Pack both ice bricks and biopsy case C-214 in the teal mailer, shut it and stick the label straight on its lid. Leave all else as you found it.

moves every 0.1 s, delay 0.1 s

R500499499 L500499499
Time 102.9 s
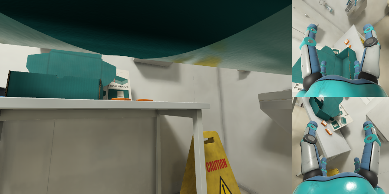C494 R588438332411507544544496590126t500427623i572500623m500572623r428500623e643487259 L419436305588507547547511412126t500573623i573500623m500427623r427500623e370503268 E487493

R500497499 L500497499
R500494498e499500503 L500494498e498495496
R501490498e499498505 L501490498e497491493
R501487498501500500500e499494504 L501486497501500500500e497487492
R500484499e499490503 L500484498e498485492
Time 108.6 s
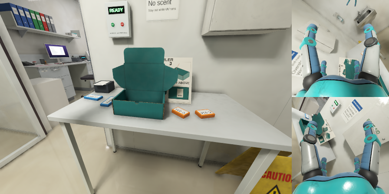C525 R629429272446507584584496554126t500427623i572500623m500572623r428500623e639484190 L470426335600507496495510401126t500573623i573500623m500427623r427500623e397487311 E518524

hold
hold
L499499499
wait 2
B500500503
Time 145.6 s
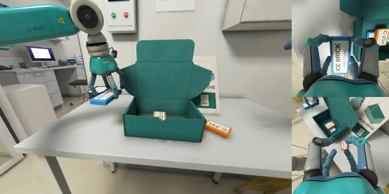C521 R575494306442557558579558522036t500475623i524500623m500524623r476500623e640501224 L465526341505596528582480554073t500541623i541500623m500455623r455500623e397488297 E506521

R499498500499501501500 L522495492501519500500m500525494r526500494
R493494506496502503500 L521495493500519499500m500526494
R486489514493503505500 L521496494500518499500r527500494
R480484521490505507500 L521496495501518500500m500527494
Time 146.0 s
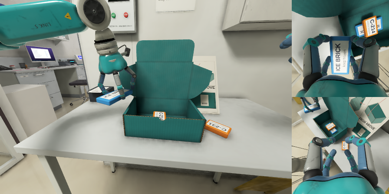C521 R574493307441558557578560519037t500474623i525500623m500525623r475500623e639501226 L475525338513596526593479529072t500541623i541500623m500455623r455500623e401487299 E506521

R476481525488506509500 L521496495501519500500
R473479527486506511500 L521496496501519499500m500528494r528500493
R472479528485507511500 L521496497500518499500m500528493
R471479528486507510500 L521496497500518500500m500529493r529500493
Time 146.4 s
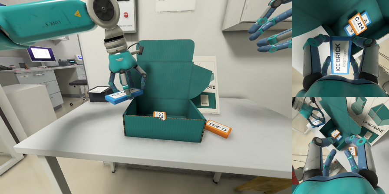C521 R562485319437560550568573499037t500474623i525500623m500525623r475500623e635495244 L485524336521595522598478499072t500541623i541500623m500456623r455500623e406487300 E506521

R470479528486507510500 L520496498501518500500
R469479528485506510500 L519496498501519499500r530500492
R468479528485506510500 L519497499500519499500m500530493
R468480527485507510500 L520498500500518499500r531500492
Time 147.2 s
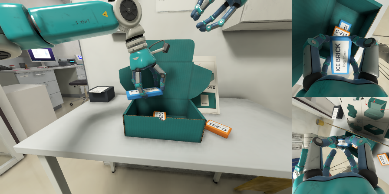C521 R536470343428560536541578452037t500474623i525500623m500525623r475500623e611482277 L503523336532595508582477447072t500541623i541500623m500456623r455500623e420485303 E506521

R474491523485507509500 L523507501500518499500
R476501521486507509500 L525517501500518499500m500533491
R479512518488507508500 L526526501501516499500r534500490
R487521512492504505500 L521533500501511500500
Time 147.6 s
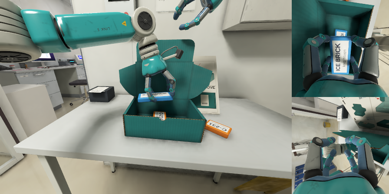C521 R525469353424557530526569433037t500474623i525500623m500525623r475500623e598477285 L513529337533594498565476428072t500541623i541500623m500456623r456500623e430486303 E506521

R494523505496502502500 L514535499500505500500m500534491r535500490
R498514500499501501500 L507529499m500534490
R499504499 L502521499m500535490r535500489e504516495
L500510499r536500489e502510497
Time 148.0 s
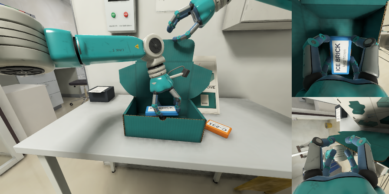C521 R522476356423556529521566428037t500474623i525500623m500525623r475500623e594482285 L518543337533594496559476423072t500541623i541500623m500456623r456500623e438492301 E506521

L500503499
Lm500536489
Lr537500488
Rt500502500i498500500m500498500r502500500 Lt500503500i503500500m500534490r534500490
R501503499t500505500i495500500m500496500r505500500 Lt500512500i512500500m500527495r527500494
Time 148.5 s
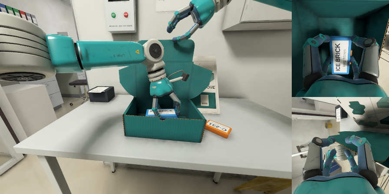C521 R522476356423556529521566428037t500474623i525500623m500525623r475500623e594482285 L518545337533594496560476423072t500541623i541500623m500456623r456500623e439495300 E506521

R502509499 L500497499t500520500i520500500m500517500r518500499
R502512500t500505500i495500500m500496500r505500500e500512498 Li518500500m500513501r514500501
R501510500t500505500i495500500m500496500r505500500 L500497499m500511501r510500501
R500509499t500505500i495500500m500496500r505500500 Lm500508501r507500501
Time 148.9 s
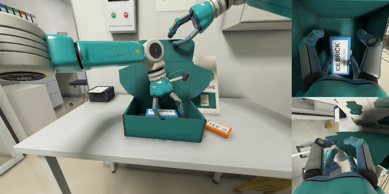C521 R522481356423556529521566428028t500480623i520500623m500521623r480500623e595484285 L518545337533594496560476423092t500560624i559500624m500454625r455500625e439495300 E506521

R500508498t500505500i495500500m500496500r505500500 L500497499m500505501r504500501
R500506499t500505500i495500500m500496500r505500500 L500497499m500502501r501500501
Rt500505500i495500500m500496500r505500500 Lm500499500r498500500
Rt500505500i495500500m500495500r506500500 Lm500496500r496500500
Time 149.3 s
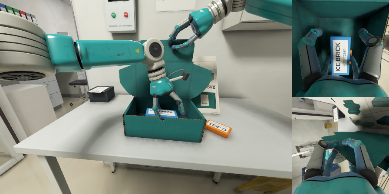C521 R523484356423556529521566428019t500485623i515500623m500517623r485500623e595487284 L518544337533594496560476423095t500562623i562500624m500453626r453500626e439495300 E506521

Rt500505500i495500500m500495500r506500500 Lm500494499r493500499
Rt500505500i495500500m500495500r506500500 Lm500492499r491500499
Rt500505500i494500500m500495500r501500499 Lm500489498r489500498
Rt500500499i494500500m500495500r501500499 Lm500490498r491500498
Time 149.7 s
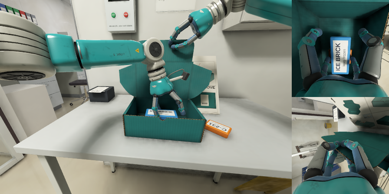C521 R523484356423556529521566428008t500491624i510500624m500512623r489500625e595487284 L518544337533594496560476423101t500562623i562500624m500447625r446500625e439495300 E506521

Rt500503498i497500498m500498498r506500497 L499496499
Rt500509494i488500492m500489493r516500492 L498484499r496500499
Rt500516491i480500486m500481487r524500486 L496470499m500498499
Rt500518489i476500483m500477485r526500483 L490459499500500499500
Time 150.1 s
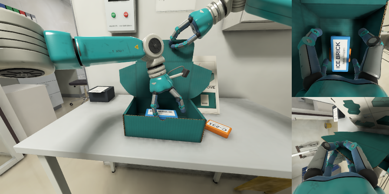C521 R523484356423556529521566428005t500492623i508500623m500510622r491500624e595487284 L518540336533594496560476423109t500562623i562500624m500439624r439500624e438494301 E506521

L482455497500500497500
Ri477500483 L469460491500500492500
R499498498502500499500 L459469486500500487500
R498499493509498498500 L453479484501500484500
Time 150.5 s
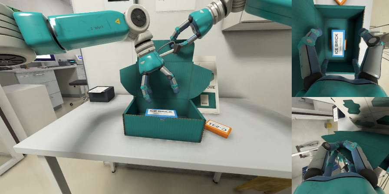C521 R523484356422556529521566428003t500493623i508500623m500509622r491500624e595487284 L508523334541591497557471423110t500562623i562500624m500438623r438500623e427488303 E506521

R498500489515496497500 L452485485501499483500
R499501487517495496500 L452485492502498483500
R499502488518495495500 L452482502504496484500
R499503489519495495500 L456477515505495488500
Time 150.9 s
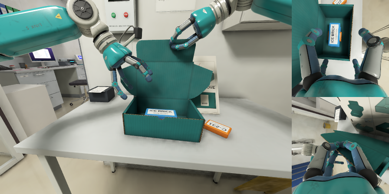C521 R522485352423553535529578445004t500492623i507500623m500509622r492500623e599491282 L488516330562578501551460424110t500562623i562500624m500438623r438500623e399495296 E506521

R500505489519495495500 L460474524505495492500
R500507490519496495500r522499484 L464472529505495495500
R500509491519496494500 L465472531505496496500
R499510491519496494500 L467472534506497497500
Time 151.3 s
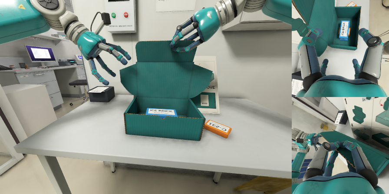C521 R522486348424548543536587466004t500492623i507500623m500509622r493500623e604496278 L473507339570571511552460424110t500562623i562500624m500438623r438500623e385494289 E506521

R499511492518496494500 L470473535505497499500
R499513493518497494500 L473475535504497500500
R499514494518497494500 L476476534504498500500
R499514495518497494500 L481481529504499501500
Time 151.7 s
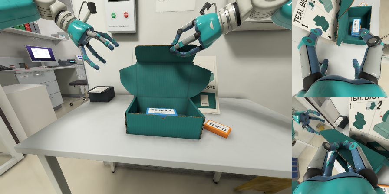C521 R521490344425540553545589496003t500493623i507500622m500509622r493500623e608501273 L458494356571567519554464424110t500562623i562500624m500438623r438500623e384487290 E506521

R499515496518497494500 L486486521503499501500
R499516496518498493500 L493492511
R499516496518498493500i478499484m500480486r523499484
R500516497518498494500i477499484r523499485 L500499500
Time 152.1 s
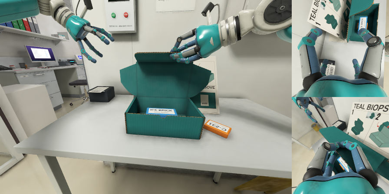C521 R521494342426530560552583522002t500493623i507500623m500509622r492500623e611507268 L453489364571567522555467423110t500562623i562500624m500438623r438500623e387483292 E506521

R500517498517498494500i477499484r523499485
R500517499517499493500i477499484r523499484
R500517500517499493500i477499483r524499483
R500517501517499493500i477499483m500479485r524499483
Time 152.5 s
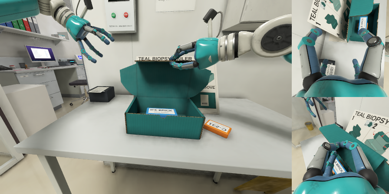C521 R521499342426519565557568545002t500493622i508500623m500509622r492500624e612513263 L453489364571567522555468423110t500562623i562500624m500438623r438500623e387483292 E506521

R500517502517499493500i477499483r524499483
R500517503516499493500i477499483r524499483
R500517504516500493500i477499483r524499483
R500516505516500492500i476499484r524499483
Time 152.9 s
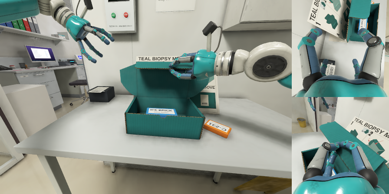C521 R521504342426507567562549562003t500493622i508500622m500509622r492500624e612518259 L453489364571567522555468423110t500562623i562500624m500438623r438500623e387483292 E506521

R500516506515500493500i477499484r524499483
R500512505508500494500i477499484r524499483
Ri477499484r524499483
Ri476499484r524499483
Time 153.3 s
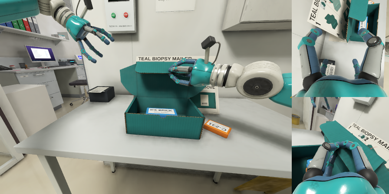C521 R521507344426497568563533570003t500493623i508500623m500509622r492500624e611520258 L453489364571567522555468423110t500562623i562500624m500438623r438500623e387483292 E506521

Ri476499484r524499483
Ri476499484r524499483
Ri476499484r524499483
Ri476499484r524499483 L499499501
Ri476499484r524499483 L499500501
Ri476499484r524499483
Rt500515490i477499484r524499483
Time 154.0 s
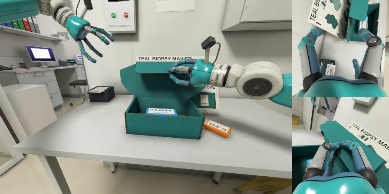C521 R521507344426497568563533570003t500493623i508500623m500509622r492500624e611520258 L453489364571567522555468423110t500562623i562500624m500438623r438500623e387483292 E506521

Ri477499484r524499483
Rt500515491i478499485r523499484 Lt500499500m500501500
R500504501495501497500t500507496i489499494m500489494r512499493 Lt500490500i492500500m500509500r508500500
R500501500491501498500t500499500i500500501m500501500r499500500 Lt500488500i489500500m500512500r511500500
R500499500488500499500t500498500i502500500m500502500r498500500 Li489500500m500512500r511500500
R500497500487500500500t500497500i503500500m500503500r497500500 Lt500494500i489500500m500512500r511500500
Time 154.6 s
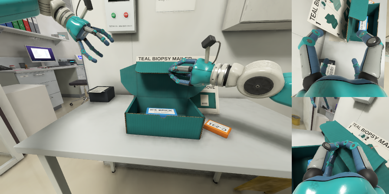C521 R521507344427499568563536569004t500493623i509500623m500510623r491500624e612520258 L453490364571567522555468423097t500554624i556500624m500444623r443500623e387483292 E506521

R500495500487501501500t500496499i504500499m500503499r497500499 Li489500500m500512500r511500500
R500494500488501502500t500490500i509500500m500509500r490500499 Lt500497500i489500500m500512500r511500500
R500493499489500503500t500482500i517500500m500517500r484500499 Lt500495500i489500500m500512500r512500500
R501493499489500503500t500482500i518500500m500514501r487500500 Lt500493500i488500500m500512500r512500500
